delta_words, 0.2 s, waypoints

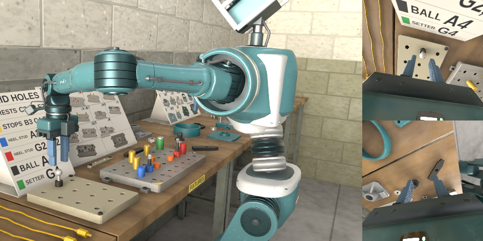R 107 264 1584, 0 100 0, 80 0 -60, 50. L -323 330 980, 0 100 0, 44 0 90, 34. Base. Camera 431, 1 20 98, 100 -6 0

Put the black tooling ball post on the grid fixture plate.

R right 0 tipaway 0 L down 8 away 1 tipaway 0
